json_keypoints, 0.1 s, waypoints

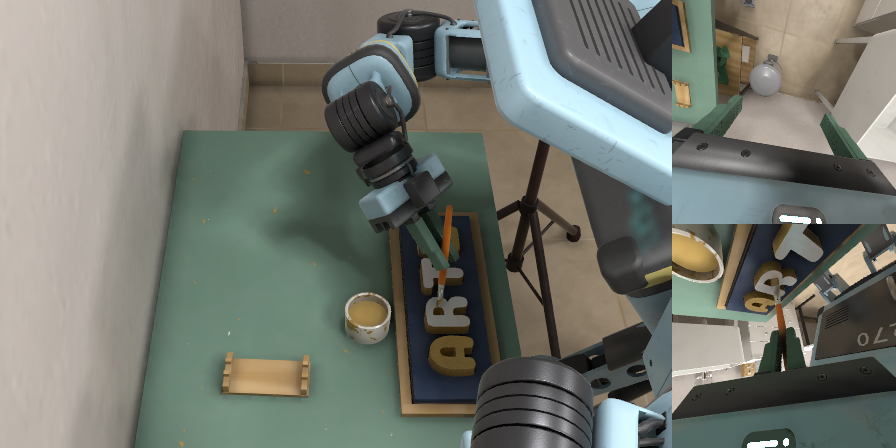R 353 -12 131, -51 52 -68, -72 -70 1, 9. L 395 478 330, 0 0 -100, 0 100 0, 110. Base. Camera 525 749 1016, -3 -68 -73, -100 2 2
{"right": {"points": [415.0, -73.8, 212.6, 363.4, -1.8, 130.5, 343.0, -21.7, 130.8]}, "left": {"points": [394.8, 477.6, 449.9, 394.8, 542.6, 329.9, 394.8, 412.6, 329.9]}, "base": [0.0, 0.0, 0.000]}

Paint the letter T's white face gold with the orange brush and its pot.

{"right": {"points": [412.8, -75.7, 212.5, 358.5, -7.4, 129.5, 344.2, -21.4, 129.8]}, "left": {"points": [394.8, 477.5, 449.9, 394.8, 542.5, 329.9, 394.9, 412.5, 329.9]}, "base": [-0.2, 0.2, 0.000]}
